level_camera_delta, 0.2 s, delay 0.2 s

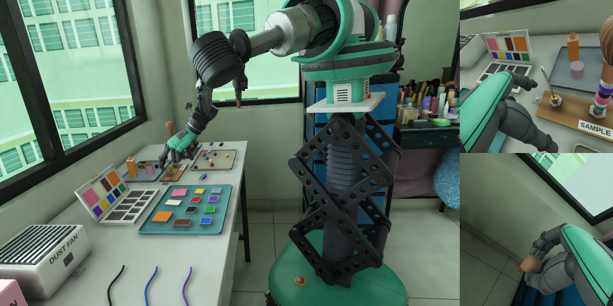R 29 207 1447, 1 100 2, 9 -2 100, 26, tips 14 25 124, 24 66 125, 6 66 125, -10 43 56, -22 42 51. L -220 345 905, -17 96 24, 83 1 56, 96, tips 16 11 123, 23 -103 125, 6 -105 126, -10 -40 66, -22 -39 59. Base. Camera 414, -3 34 94, 100 8 0

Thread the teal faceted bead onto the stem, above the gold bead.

R500500500500500500485t500511498i499496499m501495498r500500500l500500500 L527497513497500498485t500489501i500511501m500511500r500500500l500500500 B500500500
